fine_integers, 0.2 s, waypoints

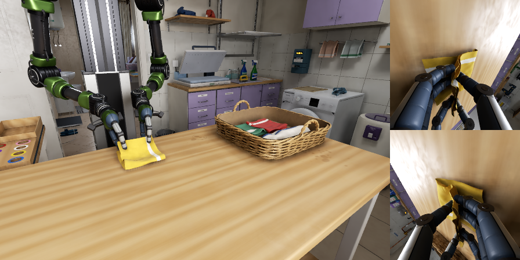R 453 -62 928, 62 19 -76, -78 0 -63, 0, tips 0 -5 147, 12 6 147, -12 6 148. L 444 40 928, 62 -16 -77, 78 0 63, 0, tips 0 5 147, 12 -8 148, -12 -6 147. Base. Camera 1187 -195 1263, -79 49 -36, 53 85 0
45250,-6151,92754,-18240,16998,-4562,0,0,-481,14685,1151,592,14736,-1152,586,14814,44419,3980,92770,18237,17271,4891,0,0,475,14700,1151,-788,14807,-1152,-616,14717,0,0,0

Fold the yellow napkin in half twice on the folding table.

45018,-6208,92370,-18098,16830,-4753,30,0,1425,13720,1151,-765,14082,-1152,-968,14107,44076,4018,92231,18084,17066,5167,0,0,-1445,13644,1152,890,14022,-1152,719,14076,-5,2,0
